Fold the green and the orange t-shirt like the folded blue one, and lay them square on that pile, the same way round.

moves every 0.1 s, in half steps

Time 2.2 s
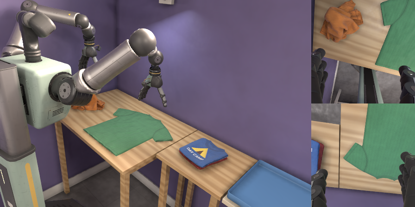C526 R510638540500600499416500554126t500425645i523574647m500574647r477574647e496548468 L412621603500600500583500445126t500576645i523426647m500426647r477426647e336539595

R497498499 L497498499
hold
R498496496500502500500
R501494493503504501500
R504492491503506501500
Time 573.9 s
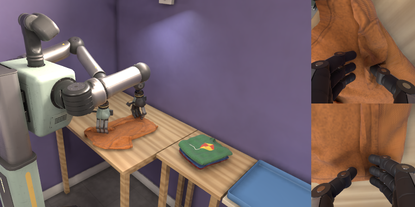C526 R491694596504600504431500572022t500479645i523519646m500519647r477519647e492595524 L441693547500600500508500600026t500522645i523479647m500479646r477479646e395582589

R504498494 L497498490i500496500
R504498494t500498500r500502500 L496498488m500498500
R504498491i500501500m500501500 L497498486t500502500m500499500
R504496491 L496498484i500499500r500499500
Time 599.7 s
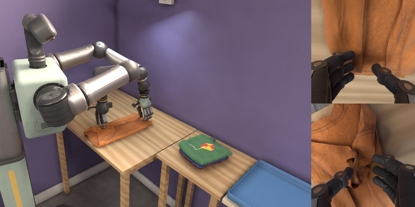C526 R439686554500600500456500590033t500474645i523525647m500525647r477525647e480587500 L498689586504600504433500574030t500525645i523477646m500477647r477477647e427587593

R507470496500496500500 L495464498500504500500t500501500i500499500m500499500r500499500
R506468495500494500500 L495464498
R506468495500494500500 L496462496500504500500
R506466495500494500500 L496462496500506500500
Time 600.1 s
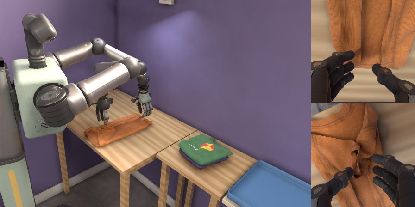C526 R441680554500600500452500588033t500474645i523525647m500525647r477525647e481583498 L497681585504600503435500576032t500525645i523476647m500476647r477476647e425582594

R506466495500492500500 L496462496500506500500t500501500i500499500r500499500
R510466493499492498500 L496462497501506502500e499474489
R512470492499492498500e501472488 L496464497501506502500
R510472493500492500500e498468487 L496466496500506500500
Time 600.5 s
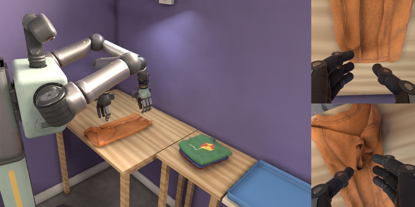C526 R443673553500600500447500585033t500474645i523525647m500525647r477525647e481577496 L496673585504600503439500579032t500526645i523475647m500476647r477475647e424577593

R510476493500492500500e500472487 L495472498500506500500m500499500
R511480495500492500500 L497476499500508500500
R514484493500492500500 L499482498500508500500
R521486489500490500500 L499486498501510502500
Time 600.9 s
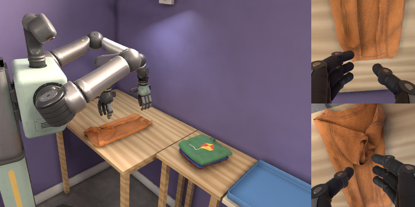C526 R446669552500600500441500581033t500474645i523525647m500525647r477525647e482572493 L496669585504600503443500582033t500526645i523475647m500475647r477475647e422574593

R529488486500488500500 L499488498501514502500
R538488481500484500500 L499486498500516500500
R545488478502482499500 L499486498500520500500
R552488474503480501500 L499488498501524502500
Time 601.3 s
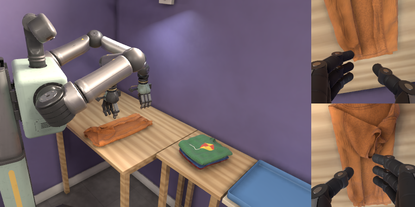C526 R455667548500600501432499573033t500474645i523525647m500525647r477525647e486570487 L496667586504600503455499589033t500526645i523475647m500475647r477475647e422572592

R559488470501480502500 L499488498501526502500
R566488467500478500500 L499488498499528503500
R566490467502476499500e523486448 L500490500499528503500
R568490466503476501500e522488446 L500490500501530502500
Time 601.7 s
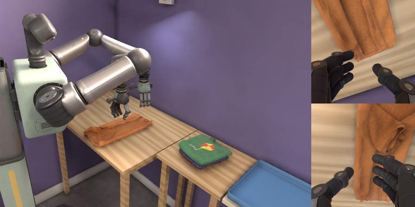C526 R469665542499600502420498560033t500474645i523525647m500525647r477525647e492568476 L496665586502600502475499597033t500526645i523475647m500475647r477475647e422570591

R570490465503476501500e521492449 L499490498500530500500
R572490464502476499500e519494453 L499490498498530501500e505504497
R568492466500478500500e514496457 L498492501499530503500e507510496
R563492470500478500500e512496461 L498494501499528503500
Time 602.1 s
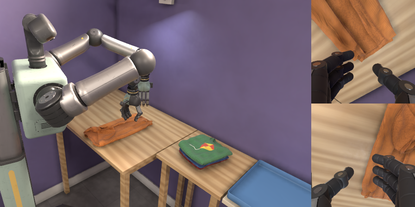C526 R484663535497600503411496545033t500474645i523525647m500525647r477525647e496566465 L496663586502600501498499600033t500526645i523475647m500475647r477475647e422569590

R560494472502480499500e510496466 L498492501501526502500
R555494472502482499500 L500492500501524502500
R546494475500484500500 L499494498499520503500
R539494480500486500500 L499496498498516501500
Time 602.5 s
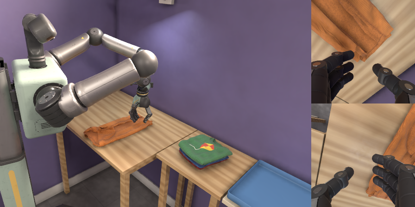C526 R496662530497600504406496533033t500474645i523525647m500525647r477525647e498565457 L497662586500600500515500599033t500526645i523475647m500475647r477475647e423568588

R530496485500490500500 L498496501500512500500e504510500
R520498490500494500500 L496498502500508500500
R511498495 L497498499500506500500
hold
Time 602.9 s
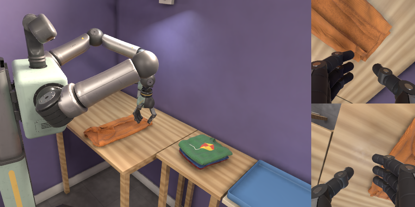C526 R500662528496600504404495529033t500474645i523525647m500525647r477525647e499565455 L497662586500600500521500598033t500526645i523475647m500475647r477475647e423569589

hold
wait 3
R496498500
hold
hold
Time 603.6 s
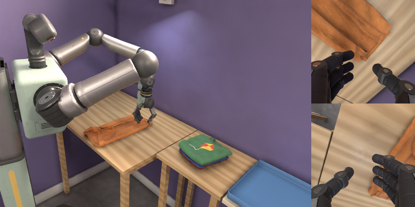C526 R500662528496600504404496529033t500474645i523525647m500525647r477525647e499565455 L497662586500600500521500598033t500526645i523475647m500475647r477475647e423569588

hold
B500500505
B500501519
B500502537
B501502551
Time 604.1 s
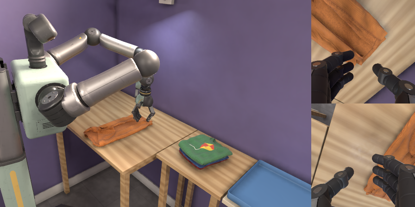C526 R497662534496600504403495524033t500474645i523525647m500525647r477525647e499565462 L491662592500600500515500599033t500526645i523475647m500475647r477475647e417569591

B501502555
B500502551
B500502537
B500501520
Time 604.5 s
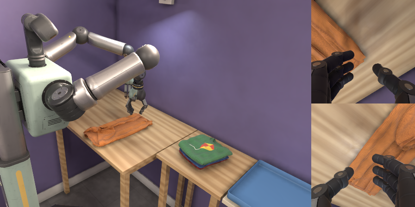C526 R486662553496600503401496509033t500474645i523525647m500525647r477525647e500565481 L471662610500600500500500600033t500526645i523475647m500475647r477475647e399569597

hold
hold
hold
hold
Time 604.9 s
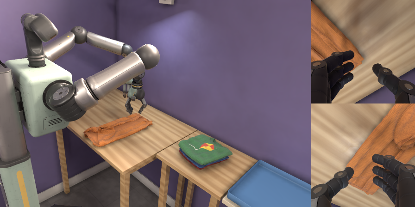C526 R486662554496600503400496508033t500474645i523525647m500525647r477525647e500565482 L471662610500600500500500600033t500526645i523475647m500475647r477475647e398569597

hold
hold
hold
hold
R500500500500498500500 L499500498500502500500
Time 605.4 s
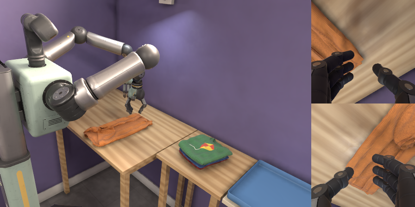C526 R486662554496600503400496508033t500474645i523525647m500525647r477525647e500565482 L470662610500600500500500600033t500526645i523475647m500475647r477475647e398569597

R501502502 L499502498
R504504504500494500500 L501504497500506500500
R508506507500492500500 L504506498499508498500
R510508511500490500500 L505508497499510498500
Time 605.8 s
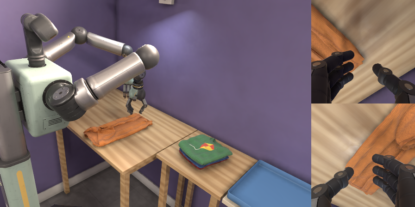C526 R487663555495600502400495504033t500474645i523525647m500525647r477525647e500565483 L471663610501600500504500600033t500526645i523475647m500475647r477475647e399569597

R512510514502488499500 L505510497498512501500
R514512515503484501500 L509512496497516499500
R517514516501482502500t500499500r500501500 L511514495499516498500t500501500i500499500r500499500
R519516520500480500500 L509516496499518498500e516528501
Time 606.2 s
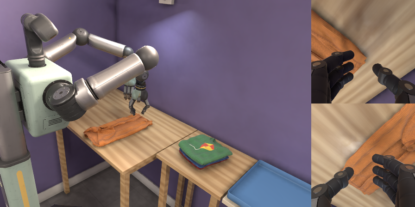C526 R491666559494600503400494493033t500474645i523525647m500525647r477525647e499567486 L473666610501600498514502599033t500526645i523475647m500475647r477475647e401571596

R518518522502480499500 L509518496497520499500e517536503
R521518523503480501500 L510520497497520499500
R522518522503478501500 L512518496497522499500
R521520521500476500500 L513518494497524499500
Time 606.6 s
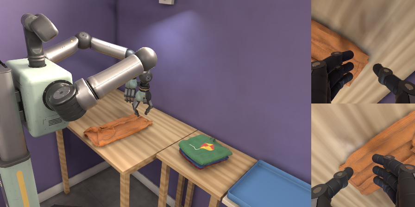C526 R495670564493600503403494477034t500473645i523525647m500525647r477526647e498570491 L476670609501600496530504595034t500527645i523475647m500475647r477475647e404576596

R521520523500476500500 L513520494497524499500
R522518527503476501500 L513522496497522499500e522530491
R524520526503476501500e495532530 L513520496499522498500e521534494
R522520522502476499500e492536533 L513520494499522498500
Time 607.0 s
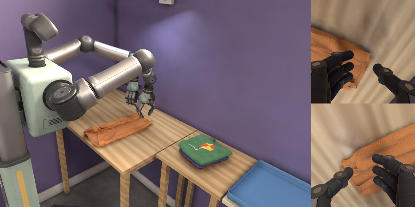C526 R500675570492600502409493460034t500473645i523525647m500525647r477526647e495574498 L480675608501600494546505589034t500527645i523475647m500475647r477475647e408581594

R522520522502478499500i500501500m500501500e489536532 L512518496497522499500m500499500
R520518521502478499500e489538532 L511518495497522499500
R520516521501478502500e486538534 L511516495497520499500e522530487
R517516521501480502500e482534536 L509516496497518499500e521532487
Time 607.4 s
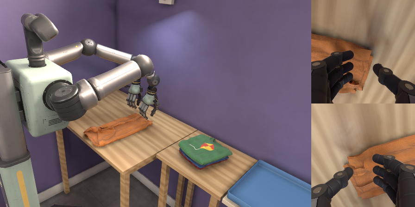C526 R505679575490600502417493445035t500473645i523525647m500526647r477526647e493581504 L483679608501600492560506580035t500527645i523475647m500475647r477475647e412585592

R518516518502482499500e480534532 L509516496497518499500e521526487
R514514515502484499500e480534532 L509512496499516498500e521522483
R513510513500488500500e479532530 L507512496499514498500
R510508511500490500500e479528529 L504508496499512498500
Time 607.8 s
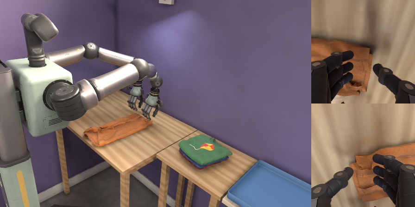C526 R509683579490599501424493435035t500473645i523526647m500526647r477526647e490587510 L485683607501600490569507572035t500527645i523475647m500475647r477475647e415589590

R506506508500490500500e484524521 L503506496500508500500
R504504504502492499500e485526519 L501504497500506500500
R503502501
R500500500 L496500497
